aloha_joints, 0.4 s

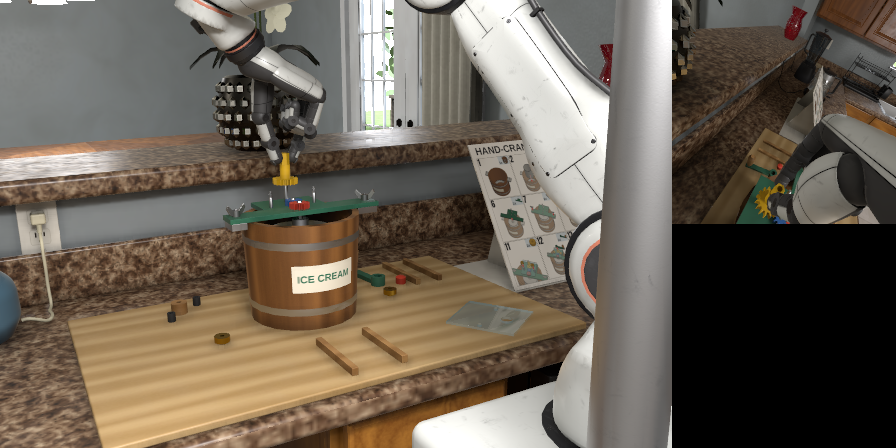R joints -22 30 65 -74 108 82, 719 100 283, 21 -1 -98, 3 -100 2, 0, tips 22 51 177, 23 81 178, 9 64 89, -15 61 80, -31 59 73. Torso joints 572. Base. Camera -346 516 430, 88 -42 -24, -44 -90 -3
[-0.384, 0.532, 1.135, -1.292, 1.889, 1.428, 0.00, 0.022, 0.051, 0.177, 0.023, 0.081, 0.178, 0.009, 0.064, 0.089, -0.015, 0.061, 0.080, -0.031, 0.059, 0.073, 0.572, 0.000, 0.000, 0.000]

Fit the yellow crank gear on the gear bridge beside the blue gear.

[-0.384, 0.532, 1.182, -1.268, 1.837, 1.483, 0.00, 0.024, 0.064, 0.173, 0.025, 0.068, 0.174, 0.009, 0.064, 0.089, -0.015, 0.062, 0.079, -0.030, 0.059, 0.073, 0.572, 0.000, 0.000, 0.000]
